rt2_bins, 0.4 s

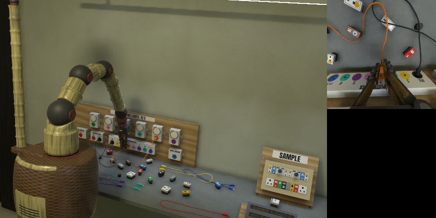R 756 29 87, 24 0 -97, 1 100 0, 11. Base. Camera -1093 -902 968, 91 32 -27, 35 -93 8

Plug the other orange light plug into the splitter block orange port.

0 131 126 127 128 128 128 255 128 128 128
